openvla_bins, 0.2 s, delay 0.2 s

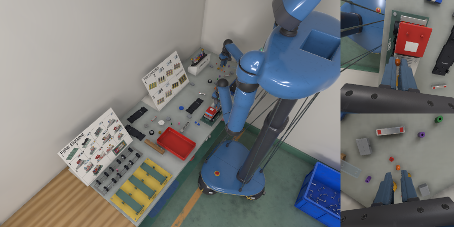R 473 -433 2111, 0 62 78, -92 30 -25, 19. L 345 -56 1734, 0 62 78, -79 -48 38, 11. Base. Camera 1444, 0 -62 -78

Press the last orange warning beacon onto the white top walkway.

127 136 139 128 128 128 52 128 131 131 128 128 128 0 128 128 128
